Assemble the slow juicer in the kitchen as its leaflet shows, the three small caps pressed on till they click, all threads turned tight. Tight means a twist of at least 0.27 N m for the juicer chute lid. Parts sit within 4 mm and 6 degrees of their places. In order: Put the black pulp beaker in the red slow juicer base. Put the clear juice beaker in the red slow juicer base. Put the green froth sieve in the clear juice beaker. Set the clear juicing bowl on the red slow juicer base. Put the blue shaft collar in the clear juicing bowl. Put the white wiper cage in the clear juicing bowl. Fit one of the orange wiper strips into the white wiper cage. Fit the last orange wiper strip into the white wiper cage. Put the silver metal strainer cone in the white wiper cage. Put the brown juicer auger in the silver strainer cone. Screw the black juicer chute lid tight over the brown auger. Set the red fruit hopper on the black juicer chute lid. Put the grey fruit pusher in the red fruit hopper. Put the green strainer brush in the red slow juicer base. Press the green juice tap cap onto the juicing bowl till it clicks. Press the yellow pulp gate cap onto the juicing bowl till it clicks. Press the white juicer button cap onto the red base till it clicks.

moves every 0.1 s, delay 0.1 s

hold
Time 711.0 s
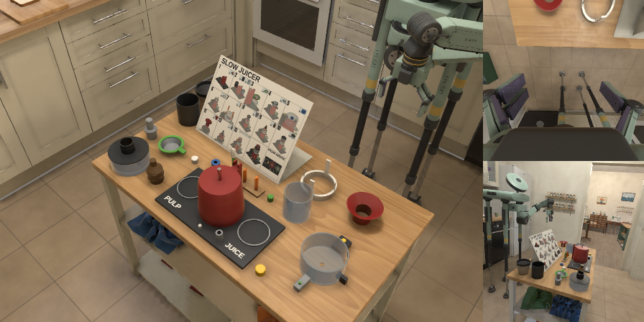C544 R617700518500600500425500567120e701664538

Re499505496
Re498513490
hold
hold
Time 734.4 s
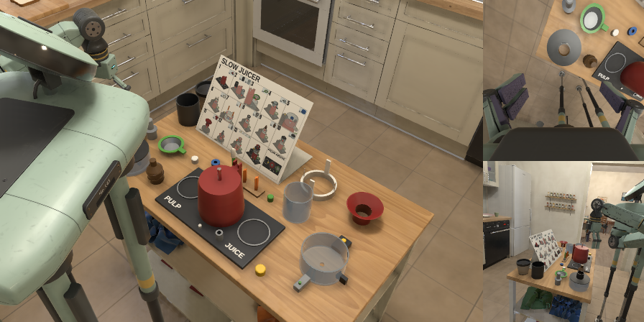C544 R396700528500600500596500473120e328667475

hold
hold
hold
hold
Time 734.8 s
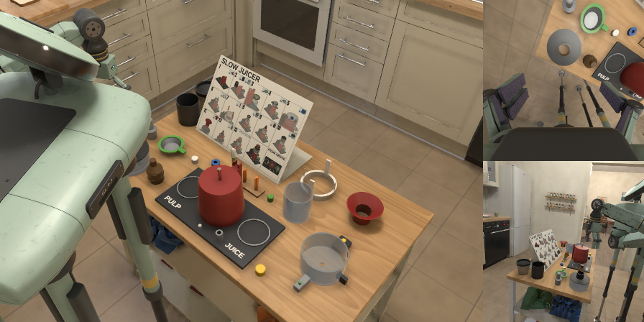C544 R396700528500600500596500473120e329667475

R504503506499499500490
R510508513498498501500
R517514522497497501500
R523519529496497501500
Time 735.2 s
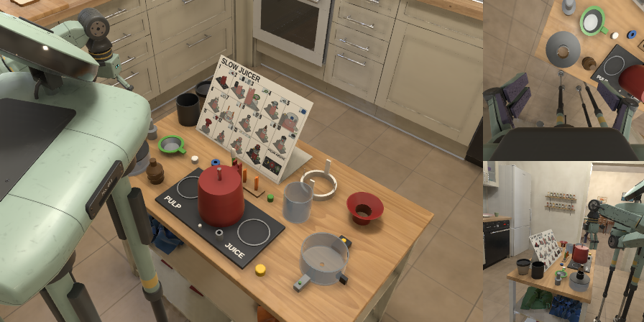C544 R399702531499600498597500475111e330667478

R527522536495496501500
R529523538495495501500e527496543
R530523539496495501500
R530523539496495501500
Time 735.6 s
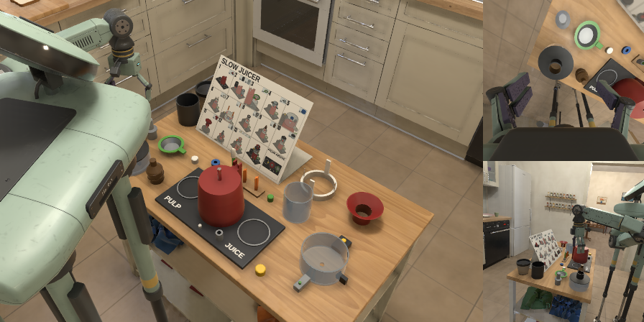C544 R410711546498599490598500481110e339665495

R530524539496495501500
R529524539496495501500
R530524539495495500500
R531525540495495500500
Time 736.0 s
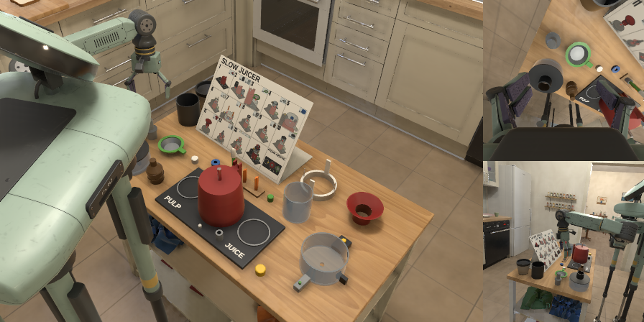C544 R422721562497598482599500488110e353668513

R530525539496495500500
R530524539496495500500
R530524539496495500500
R531526539495495500500
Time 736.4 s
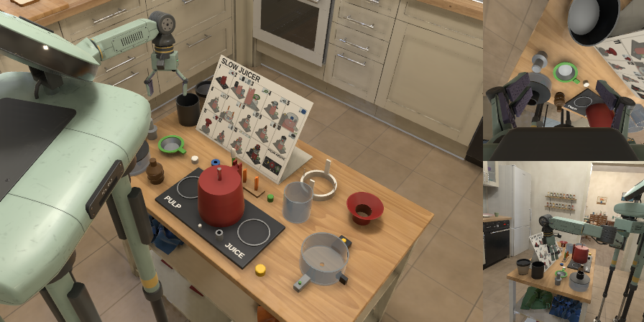C544 R434731579499597474600500496110e370676527

R528525536496495500500
R525524532496495500500
R518521523497496500500
R511518514
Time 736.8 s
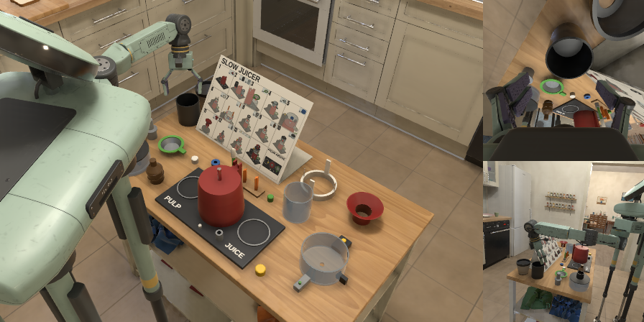C544 R445741593501594467600500503110e392686537

R504510507500499500500
hold
hold
hold
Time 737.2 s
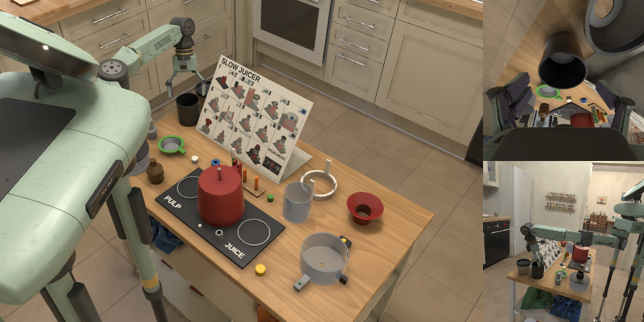C544 R447744595501594465600500504110e400689539

hold
hold
R500507500
R499515499
R499523499
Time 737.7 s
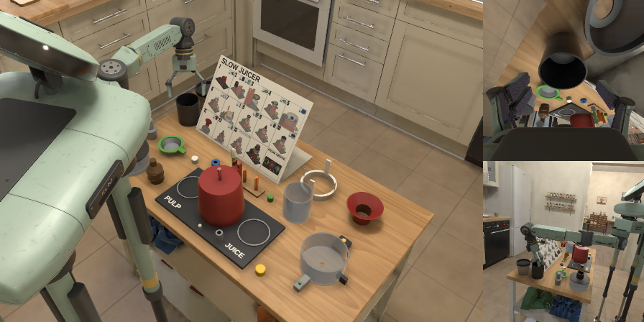C544 R447745595501594466600500504110e399690539

R500524500
R500520500
R500514500
R500507500
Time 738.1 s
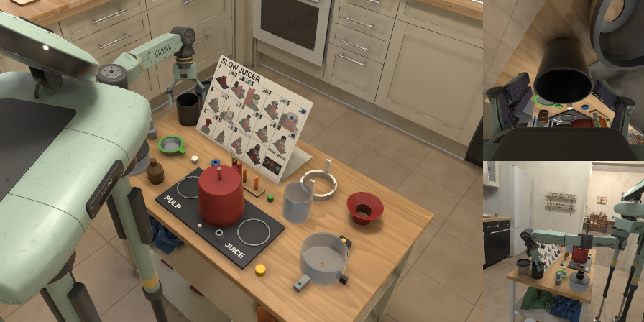C544 R446753595501594466600500504110e398694539

hold
hold
R500500500500500500470
hold
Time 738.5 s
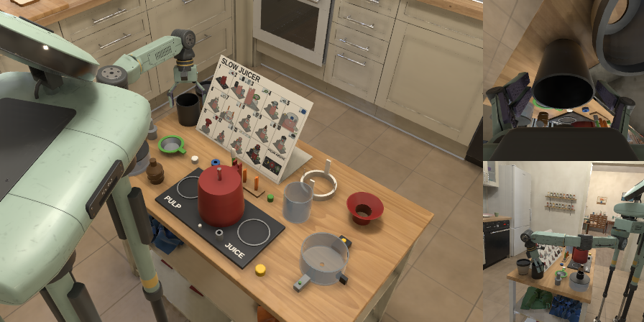C544 R446756595501594466600500504110e398695539

hold
hold
hold
hold
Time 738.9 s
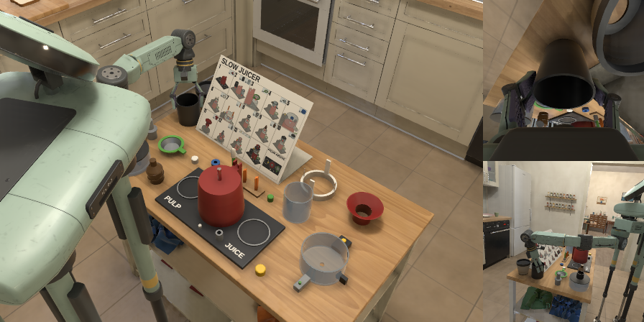C544 R446756595501594466600500504089e398695539

hold
hold
hold
hold
R500491500
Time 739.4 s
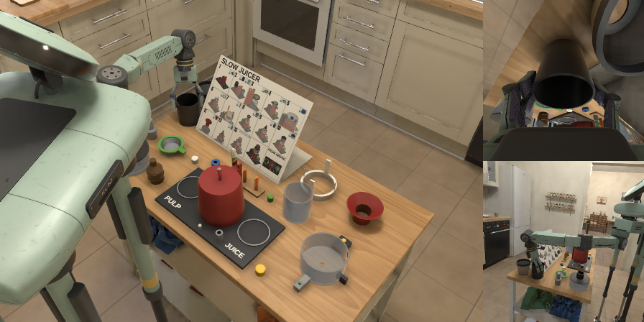C544 R446756595501594466600500504089e398695539

R500481500
R500466500
R500455499
R501447495
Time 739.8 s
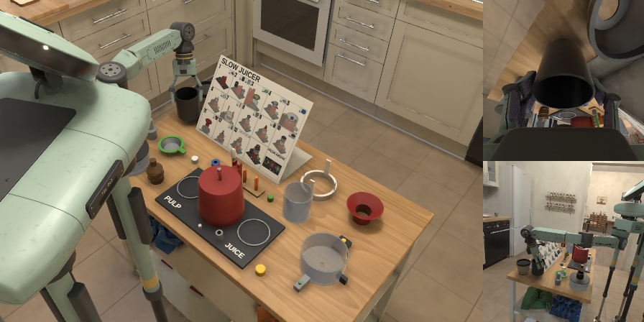C544 R446746595501594466600500504089e398691539

R502449487e494471493
R503460472e478473491
R503474457e464479489
R504492448e458487487
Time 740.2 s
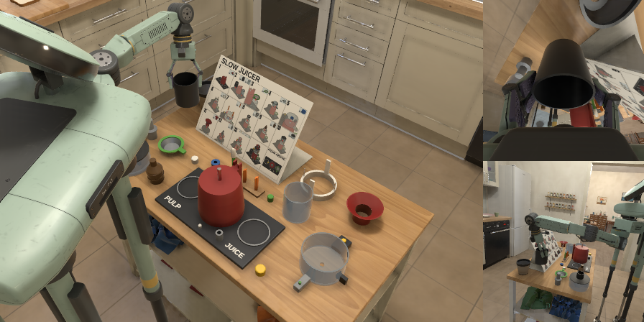C544 R447728587501594467600500504089e395680536

R504505445
R505512444
R505514444
R505515443
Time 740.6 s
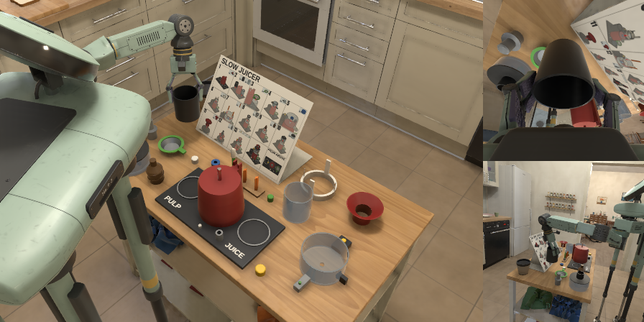C544 R449728568501594467600500504089e379676531

R505515444
R505515445e482499491
R505515444
R505514445
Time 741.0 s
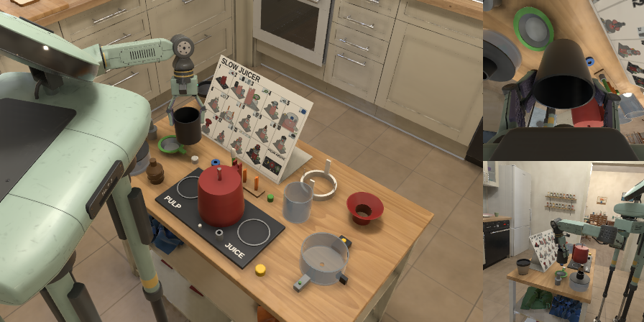C544 R452735542501594467600500504089e369676527

R505514445
R505515445
R506515444e497499498
R505515448e502499500
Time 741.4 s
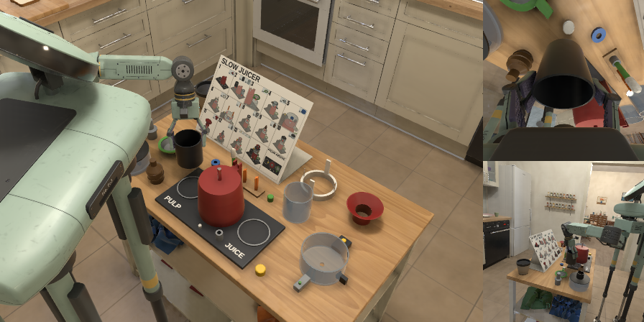C544 R454741519501594467600500504089e365676524

R505516452e503500502
R504516465e504503503
R503514477
R501508490
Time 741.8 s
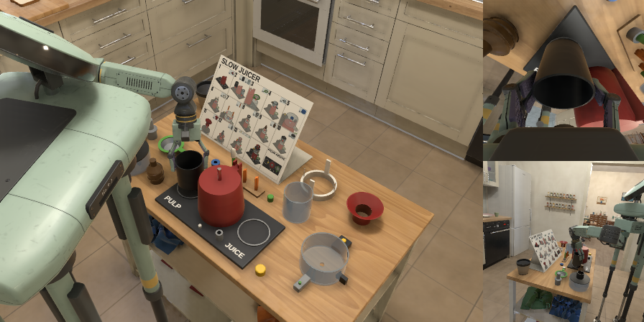C544 R456747503501594467600500504089e366675525

hold
R500500500
hold
R501501500
R501504500
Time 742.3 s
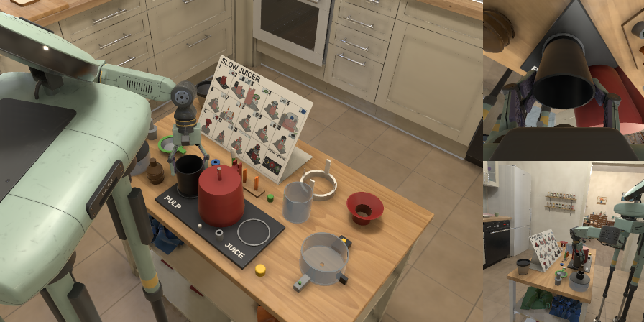C544 R456749501501594466600500504089e366676525

R500508501
R500509501
R500508500
R500505500
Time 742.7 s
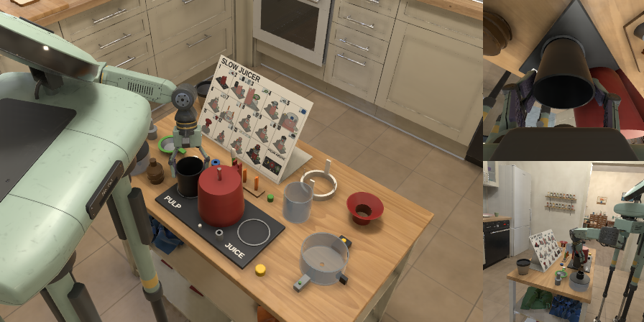C544 R456752501501594466600500504089e367678526

hold
hold
R500502500500500500515
hold
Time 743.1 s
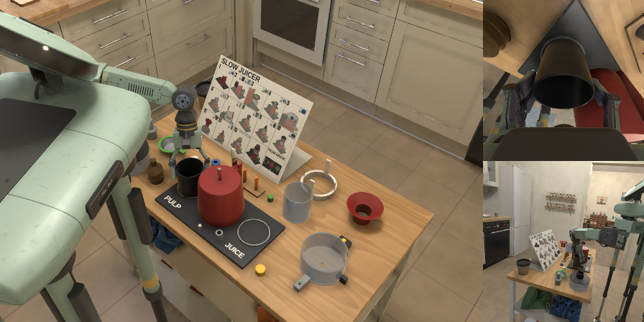C544 R456753501501594466600500504089e367678526

hold
hold
hold
hold
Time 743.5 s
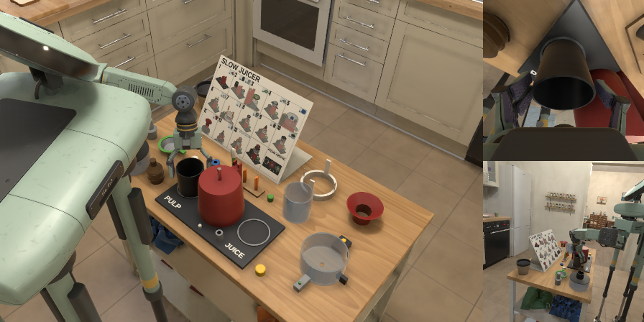C544 R456753501501594466600500504104e367678526

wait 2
R500492500
R500482500
R500472500
R501467499500500500506
